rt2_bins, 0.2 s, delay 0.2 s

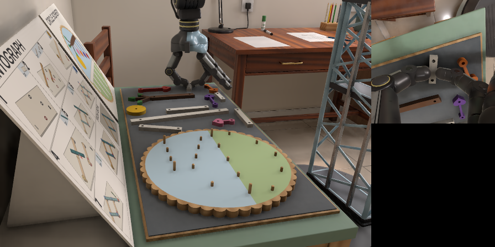R 537 -121 778, -4 1 -100, -91 42 4, 7, tips 0 -16 159, 30 121 160, 0 14 161, -30 123 159. Camera 882 869 1123, -29 -86 -42, -95 31 2

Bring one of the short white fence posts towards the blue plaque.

0 128 128 133 128 128 128 250 128 128 128 128 127 128 128 128 128 128 127 129
